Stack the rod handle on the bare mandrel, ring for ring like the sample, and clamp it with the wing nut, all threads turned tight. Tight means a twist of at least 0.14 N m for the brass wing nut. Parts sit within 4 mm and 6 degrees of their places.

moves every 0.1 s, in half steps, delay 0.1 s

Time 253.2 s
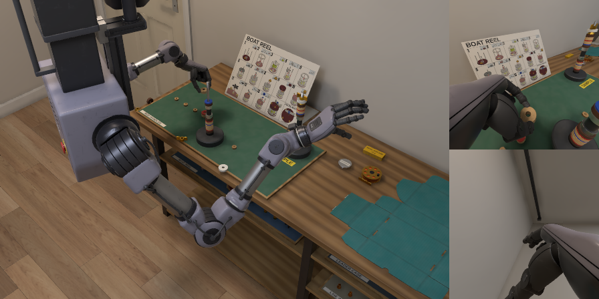C541 R588722532598518508519402499096t515488623i526605624m505606625r484606622l460602603e481779482 L471800691522587456416495447013t514474624i522435626m505455563r488458556l472460551e377764648

L505398448
L507400447
L506408445500500500500
L507420447
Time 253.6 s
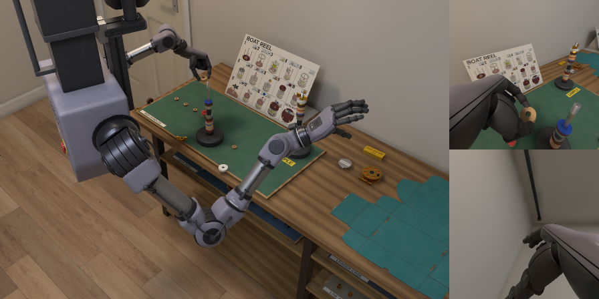C541 R588722532598518508519402499096t515488623i526605624m505606625r484606622l460602603e481779482 L472776679522587456415494447013t514474624i522435626m505455563r488458556l472460551e370756652

L509442450499500498500
L511460456
L509484467500500500500
L508498480
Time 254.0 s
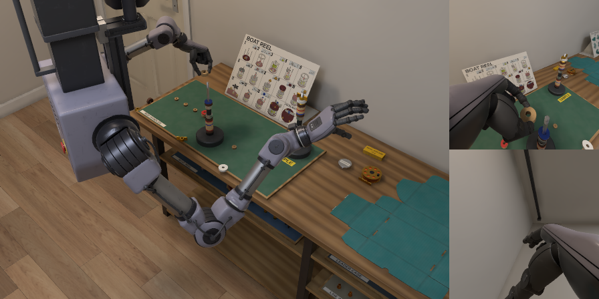C541 R588722532598518508519402499096t515488623i526605624m505606625r484606622l460602603e481779482 L474764668522587456416495446013t514474624i522435626m505455563r488458556l472460551e368752655

L505504489
hold
hold
hold
